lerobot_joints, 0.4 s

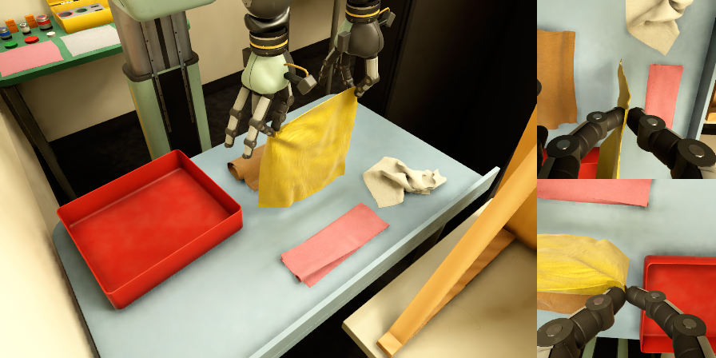R joints 125 9 -128 98 -53 28 -103, 540 -45 304, 3 0 -100, 17 -98 1, 0, tips 0 -10 146, 23 86 141, 0 7 148, -23 86 141. L joints 113 30 -112 101 -79 14 -21, 542 174 302, 4 7 -100, 100 0 4, 0, tips 0 8 146, 23 -77 145, 0 -7 148, -23 -78 145. Torso joints 819. Base. Camera 984 -375 714, -58 41 -70, 60 80 -2
{"right_j1.pos": 124.6, "right_j2.pos": 8.6, "right_j3.pos": -128.4, "right_j4.pos": 97.7, "right_j5.pos": -53.3, "right_j6.pos": 27.6, "right_j7.pos": -102.8, "right_grip.pos": 0, "right_thumb_x.pos": 0.0, "right_thumb_y.pos": -9.8, "right_thumb_z.pos": 145.7, "right_index_x.pos": 23.0, "right_index_y.pos": 85.9, "right_index_z.pos": 141.3, "right_middle_x.pos": 0.0, "right_middle_y.pos": 6.6, "right_middle_z.pos": 148.1, "right_ring_x.pos": -23.0, "right_ring_y.pos": 85.8, "right_ring_z.pos": 141.0, "left_j1.pos": 112.8, "left_j2.pos": 29.8, "left_j3.pos": -112.1, "left_j4.pos": 101.0, "left_j5.pos": -79.1, "left_j6.pos": 13.7, "left_j7.pos": -21.0, "left_grip.pos": 0, "left_thumb_x.pos": 0.0, "left_thumb_y.pos": 8.4, "left_thumb_z.pos": 145.9, "left_index_x.pos": 23.0, "left_index_y.pos": -77.0, "left_index_z.pos": 144.7, "left_middle_x.pos": 0.0, "left_middle_y.pos": -6.9, "left_middle_z.pos": 148.0, "left_ring_x.pos": -23.0, "left_ring_y.pos": -77.6, "left_ring_z.pos": 145.2, "t1.pos": 819.4, "forward.pos": 0.0, "left.pos": 0.0, "turn_left.pos": 0.0}

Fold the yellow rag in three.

{"right_j1.pos": 124.6, "right_j2.pos": 8.6, "right_j3.pos": -128.4, "right_j4.pos": 97.7, "right_j5.pos": -53.3, "right_j6.pos": 27.6, "right_j7.pos": -102.8, "right_grip.pos": 0, "right_thumb_x.pos": 0.0, "right_thumb_y.pos": -3.5, "right_thumb_z.pos": 143.6, "right_index_x.pos": 23.0, "right_index_y.pos": 85.8, "right_index_z.pos": 141.3, "right_middle_x.pos": 0.0, "right_middle_y.pos": -3.7, "right_middle_z.pos": 143.8, "right_ring_x.pos": -23.0, "right_ring_y.pos": 85.3, "right_ring_z.pos": 141.4, "left_j1.pos": 112.8, "left_j2.pos": 29.8, "left_j3.pos": -112.1, "left_j4.pos": 101.0, "left_j5.pos": -79.1, "left_j6.pos": 13.7, "left_j7.pos": -21.0, "left_grip.pos": 0, "left_thumb_x.pos": 0.0, "left_thumb_y.pos": -4.2, "left_thumb_z.pos": 140.2, "left_index_x.pos": 23.0, "left_index_y.pos": -77.1, "left_index_z.pos": 144.7, "left_middle_x.pos": 0.0, "left_middle_y.pos": 11.8, "left_middle_z.pos": 138.4, "left_ring_x.pos": -23.0, "left_ring_y.pos": -77.3, "left_ring_z.pos": 145.4, "t1.pos": 819.5, "forward.pos": 0.1, "left.pos": -0.1, "turn_left.pos": 0.0}
